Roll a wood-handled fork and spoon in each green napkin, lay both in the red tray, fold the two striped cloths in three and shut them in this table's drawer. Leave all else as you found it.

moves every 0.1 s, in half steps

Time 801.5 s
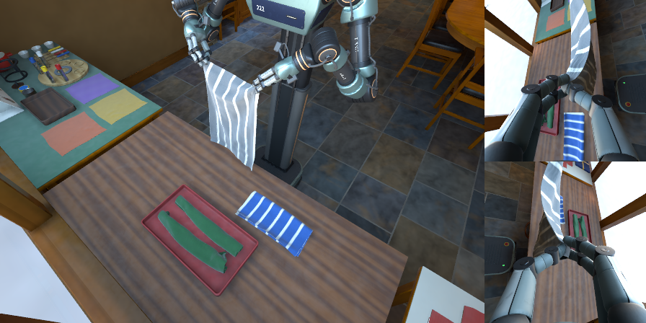C551 R468619463530566431444453431000t500495642i512504644m488507644e460631564 L516619424426565515555547569000t500503645i512499646m488499647e613634441

hold
hold
hold
hold
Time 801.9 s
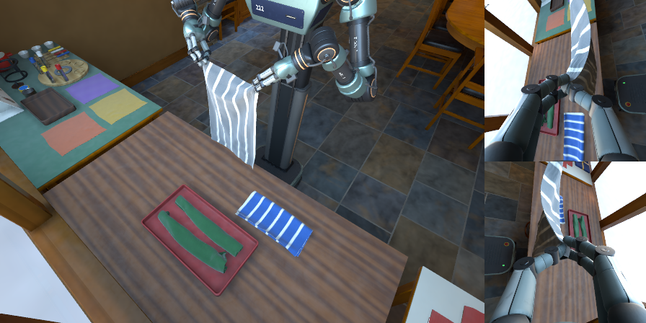C551 R467619463530566431444453431000t500495642i512504644m488507644e460631564 L515619424426565515555547569000t500503645i512499646m488499647e613634441

hold
hold
hold
hold
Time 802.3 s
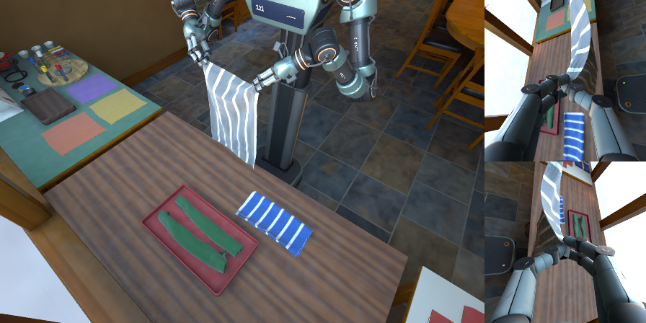C551 R467619463530566431444453431000t500495642i512504644m488507644e460631564 L515619424426565515555547569000t500503645i512499646m488499647e613634441

hold
hold
hold
hold
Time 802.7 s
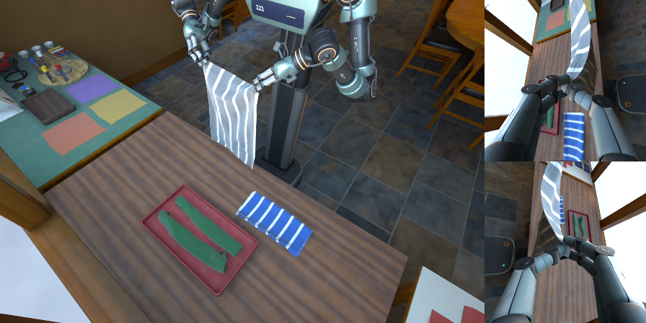C551 R467619463530566431444453431000t500495642i512504644m488507644e460631564 L515619424426565515555547569000t500503645i512499646m488499647e613634441

hold
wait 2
R512504516506496488500 L515500516513502497500
R522510528510494474500 L529504530528504493500
R526514536515492468500 L535506534535504493500
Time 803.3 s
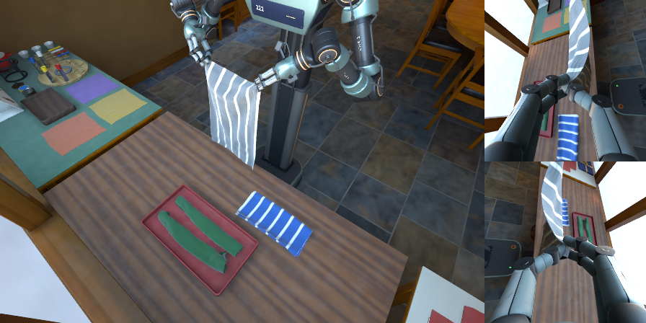C551 R469620465535566433443458429000t500495642i512504644m488507644e457628569 L517620426427566519556542571000t500503645i512499646m488499647e619630438

R525512534513492469500 L531506532533504494500
R521508529511494476500 L526504530526504494500
R518506526509498483500 L522504528519504495500
R518506526506500488500 L518504526514502499500
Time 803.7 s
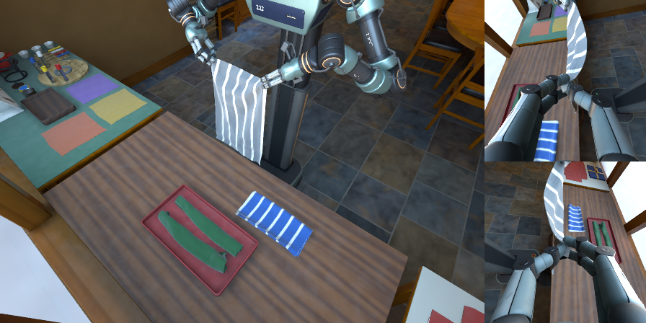C551 R474623472551563441439478424000t500495642i512504644m488507644e453622577 L523621433431563536560523577000t500503645i512499647m488499647e630622434

R518506526506498488500 L518504526514502499500
R517506525504498486500 L519504523513502497500
R516506520504500486500 L518504519513502497500
R512508516506500488500 L513506513513500497500
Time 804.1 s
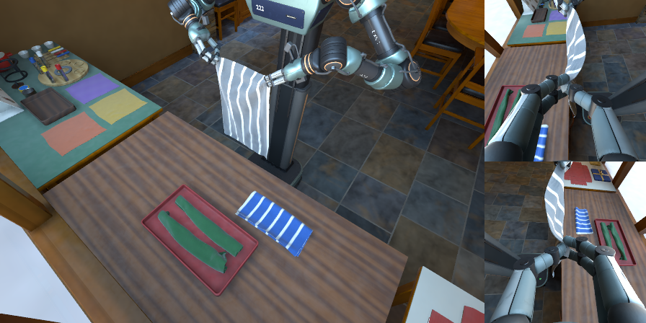C551 R478624476557560444438486423000t500495642i512504644m488507644e450614585 L527622438433560542561514578000t500503645i512499647m488499647e637616433

R509508511507498489500 L510508510512500498500
R506514508506498495500 L506512508506500498500
R505520506504500502500 L505518506499500496500
R505528506504500505500 L503526508497500492500
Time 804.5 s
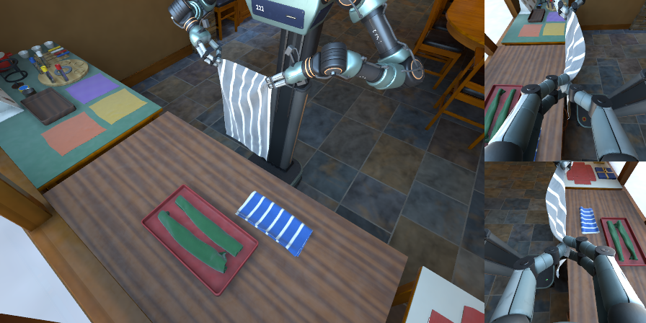C551 R479627478560560446438492422000t500495642i512504644m488507644e453617585 L528625439434560545562509578000t500503645i512499647m488499647e638616435

R505534506505500506500 L503532508495500494500
R505538506505502506500 L504536505495500494500
R504538505505502506500 L505538503495500494500
R502536503505500506500 L502536503495498494500
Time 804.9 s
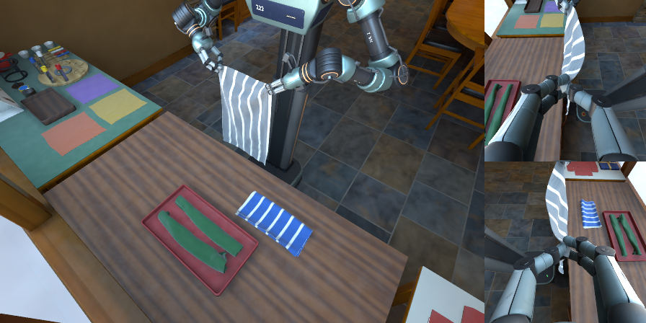C551 R480634479557563448438492422000t500495642i512504644m488507644e461624583 L529632440436564543562509578000t500503645i512498647m488499647e634624443

R501532502503500508500 L501530502495498494500
R499526498502502509500 L499524498492500496500
R495520494502502512500 L495520494490500497500
R492516486502500512500 L490516487490498497500
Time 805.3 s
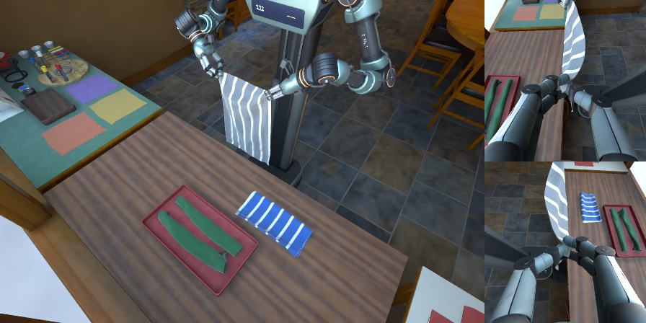C551 R479641478553567449438490422000t500495642i512504644m488507644e469629579 L528638439438568540562510578000t500503645i512498647m488499646e629630450

R487514480502500512500 L484514480489498496500
R480514472500502510500 L480514475488498497500
R475514469499502511500 L475514472488498497500
R474512467500502513500 L475514469489500496500
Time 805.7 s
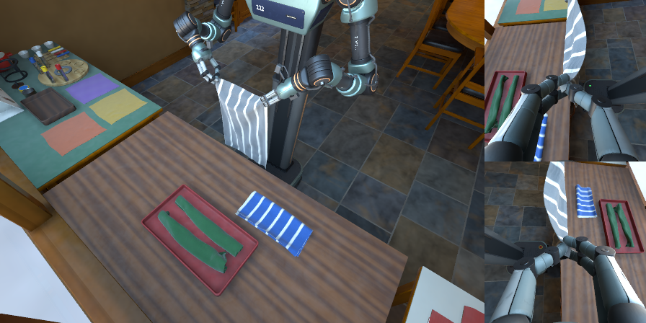C551 R475645472547572448438485423000t500495642i512504644m488507644e476636569 L524642434439572533561515578000t500503645i512499647m488499646e617637455

R475512469502502512500 L475512469490500497500
R478514469502502512500 L475514469489498499500
R479514471499502511500 L476514470488498497500
R480514475500502510500 L479514473489498496500
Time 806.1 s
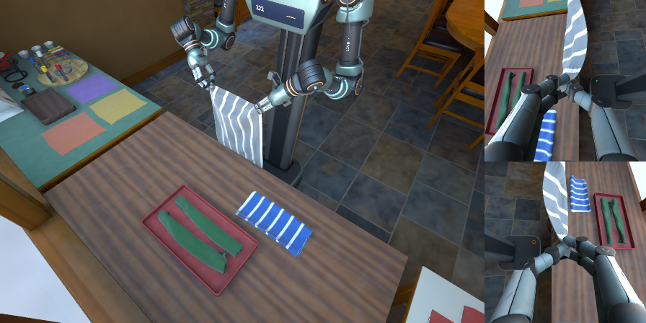C551 R470648466540575448439480423000t500495642i512504644m488507644e481640558 L518645427440575528561520577000t500503645i512499647m488499646e605640457

R480516478501500507500 L481516477492498496500
R483516478501500507500 L483516478493498498500
R484516477501502507500 L481516477493498498500
R484516477501502507500 L481516477493498498500
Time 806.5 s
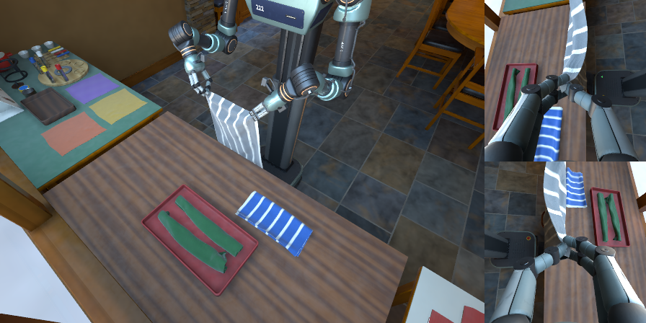C551 R465652461536578449439478424000t500496642i512504644m488507644e483641550 L514649422442578523560522576000t500502645i512499647m488499646e597642458

R483516478501502507500 L481518477493498498500
R483518478501502507500 L483518478493498498500
R483518478501502507500 L483518478493498498500
R483518478501502507500 L483518478493498498500
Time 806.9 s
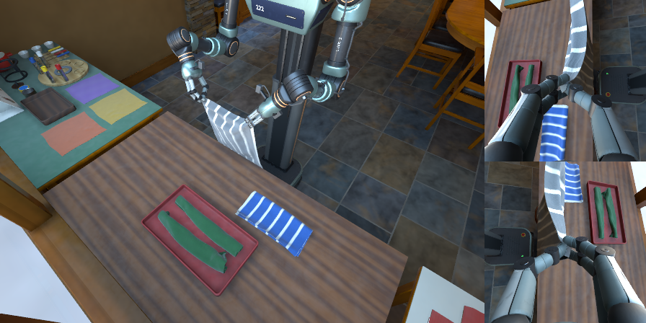C551 R461656455532580449440475424000t500496642i512504644m488507644e485642545 L510653416443580519560525576000t500502645i512498647m488499646e591642459

R483518478501502507500 L481518477493498498500
R483518478501502507500 L481518477493498498500
R484518477501502507500 L481520477493500498500
R483520478501502507500 L481520477493500498500
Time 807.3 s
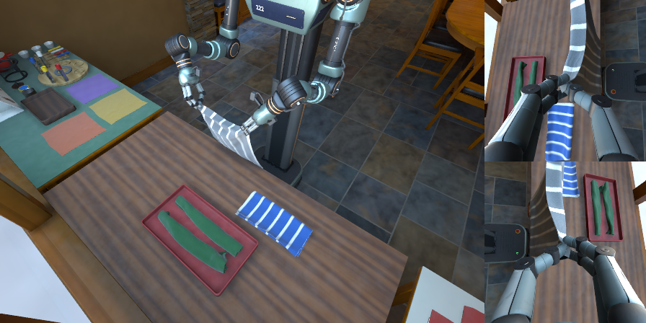C551 R458660451528581449440473425000t500496642i512504644m488507644e486642539 L506658411444581515560527575000t500502645i512498647m488499646e585642458

R481522477501502507500 L480522475493498498500
R480524475502502506500 L480524475495498497500
R482524474502502506500 L480524475495498497500
R480524475502502506500 L480526475495498497500
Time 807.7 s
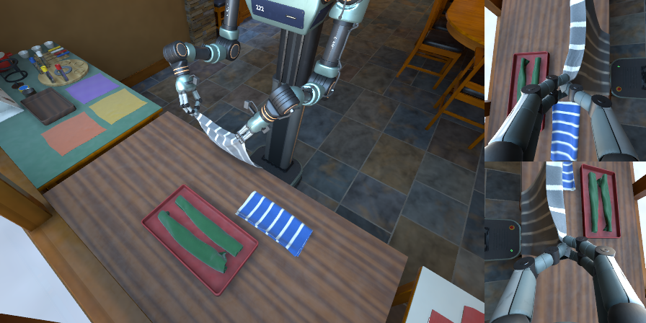C551 R453665445524583449440471425000t500496642i512504644m488507644e486641534 L502663406446583512560528575000t500502645i512498647m488499646e580641457

R481526477502502506500 L479526473495498497500
R481524477502502506500 L480526475495498497500
R481524477502502506500 L480524475493496498500
R481522477501502507500 L483524478493498498500
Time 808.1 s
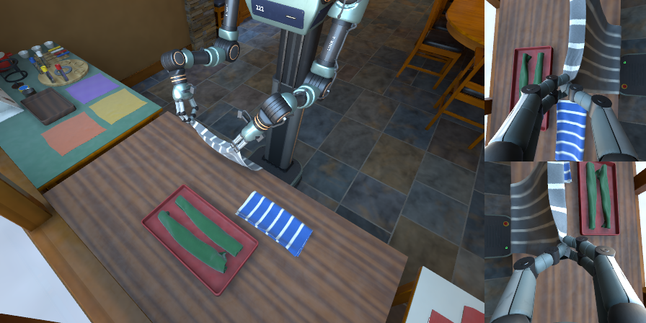C551 R449671440520585451441471425000t500496642i512504644m488507644e486640529 L497669400447585508559530575000t500502645i512498647m488499646e576640455

R484522477501502507500 L483522478493498498500
R485522481 L484520480
R485520481498502504500 L485520481496498501500
R485520481 L485520481
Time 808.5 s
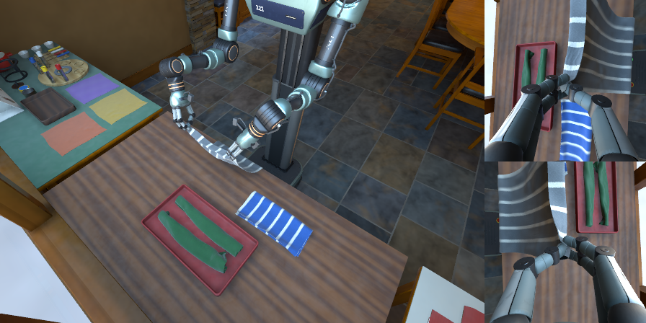C551 R445676435517585451441468426000t500496642i512504644m488507644e484639525 L493674395448585505559532574000t500502645i512498647m488499646e573639454

R486518483498500504500 L485520481496500501500
R486518483497500505500 L485520481496500501500
R488518484 L486518483494500502500
R489518486497500502500 L488516484
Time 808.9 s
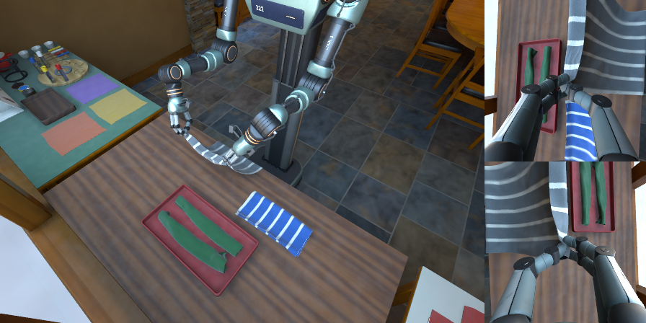C551 R442680431514585449442466426000t500496642i512504644m488507644e483639523 L490678391447585502558534574000t500502645i512498647m488499646e571638451

R489516486497500502500 L490516485497500502500
R489516486495502504500 L490516485497498502500
R490514487 L489514486494498502500
R495508494500500503500 L494508492
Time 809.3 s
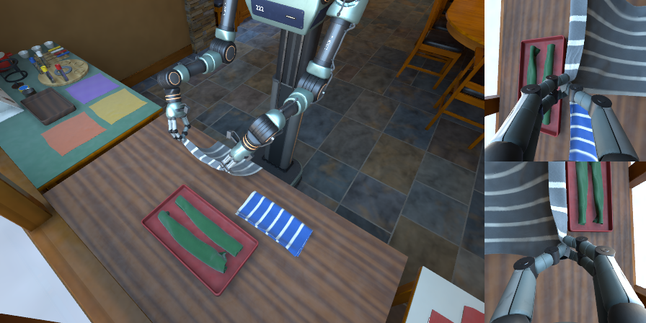C551 R440684428513584447442463428000t500496642i512504644m488507644e482638521 L488682388446584500558536573000t500502645i512499647m488499646e569637449

hold
hold
L502498503
hold
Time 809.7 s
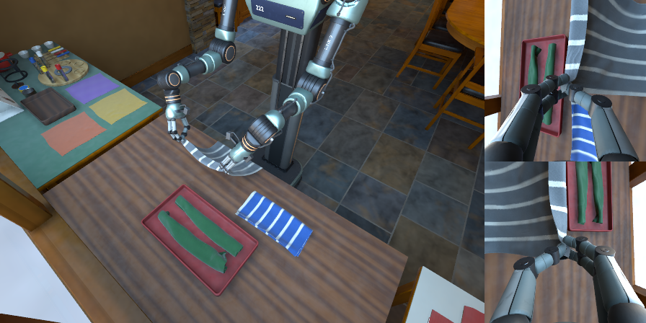C551 R439684427512584447442463427000t500496642i512504644m488507644e481638521 L487682387446584499557538573000t500502645i512499647m488499646e569637449

hold
hold
R496506495498500501500 L496506495
R493512491 L493512491497500500500
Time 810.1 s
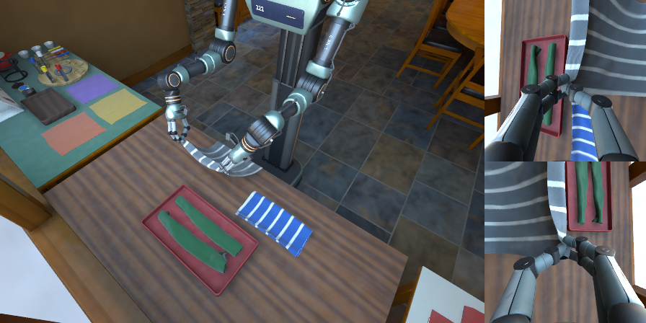C551 R439685427512584447442462427000t500496642i512504644m488507644e481637521 L486683386446584499557538573000t500502645i512499647m488499646e569637449

R490516487498502504500 L490516487496500501500
R490514487 L490514487
R493514488498500504500 L491514489496498501500
R491512489498500504500 L491514489
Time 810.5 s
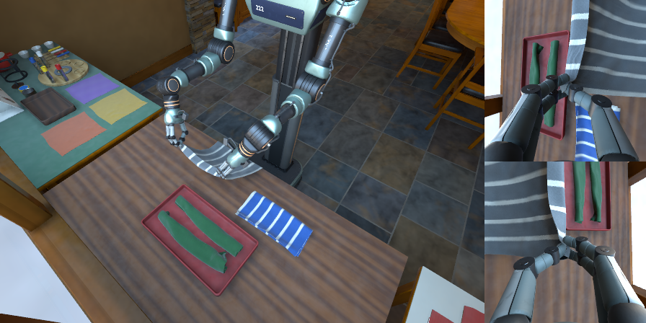C551 R436688424510584446443461428000t500496642i512504644m488507644e480636519 L484687384446584497557540572000t500502645i512499647m488499646e567636447

R491514489 L491514489496498501500
R491512489500502503500 L491512489
R491512489498502504500 L491512489496500501500
R491510489 L491510489496500501500
